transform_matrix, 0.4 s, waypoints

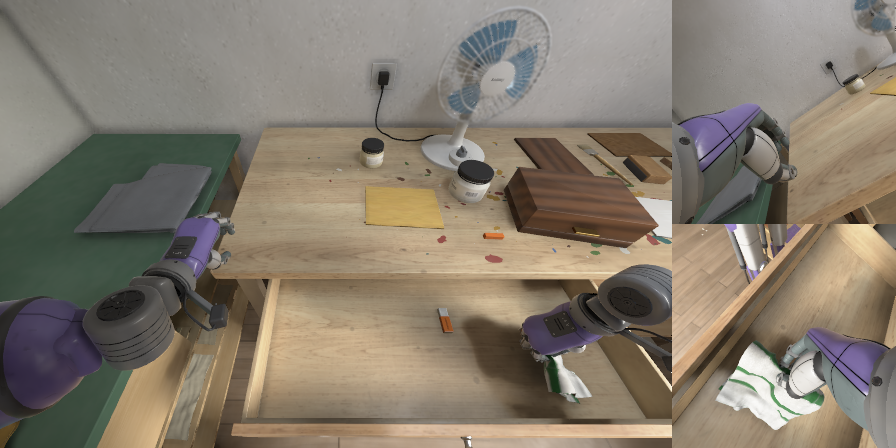R 283 -430 108, -1 -51 -86, 0 86 -51, 0, tips 18 47 120, 24 60 125, 4 56 123, -13 54 122. L 439 214 258, 56 0 -83, -83 0 -56, 31, tips 15 -23 125, 21 -70 125, 4 -70 125, -12 -71 121. Base. Head 0 49. Camera 143 0 653, 66 0 -75, 0 -100 0
right matrix: -1.000 0.000 -0.006 0.283 0.003 0.861 -0.508 -0.430 0.005 -0.508 -0.861 0.108; gripper: 0.000; thumb: 0.018 0.047 0.120; index: 0.024 0.060 0.125; middle: 0.004 0.056 0.123; ring: -0.013 0.054 0.122
left matrix: -0.002 -0.828 0.560 0.439 -1.000 0.001 -0.003 0.214 0.002 -0.560 -0.828 0.258; gripper: 0.031; thumb: 0.015 -0.023 0.125; index: 0.021 -0.070 0.125; middle: 0.004 -0.070 0.125; ring: -0.012 -0.071 0.121
base: 0.000 0.000 0.000
head: 0.001 0.851

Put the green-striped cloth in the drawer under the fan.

right matrix: -1.000 0.001 -0.006 0.283 0.004 0.850 -0.527 -0.398 0.005 -0.527 -0.850 0.077; thumb: 0.019 0.066 0.110; index: 0.020 0.040 0.117; middle: 0.004 0.053 0.121
left matrix: -0.002 -0.828 0.560 0.439 -1.000 0.001 -0.003 0.215 0.002 -0.560 -0.828 0.259; gripper: 0.032; index: 0.021 -0.069 0.125
